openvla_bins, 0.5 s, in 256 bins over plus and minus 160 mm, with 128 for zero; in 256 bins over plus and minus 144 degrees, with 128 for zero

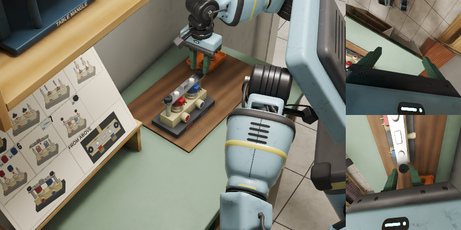R 79 -143 1490, 1 71 71, -83 -39 40, 32. L 175 92 1045, 1 70 71, -26 69 -68, 110. Base. Camera 1110, -1 -70 -71

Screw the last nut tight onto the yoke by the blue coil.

147 116 102 128 117 117 162 128 128 128 128 128 128 255 128 128 128
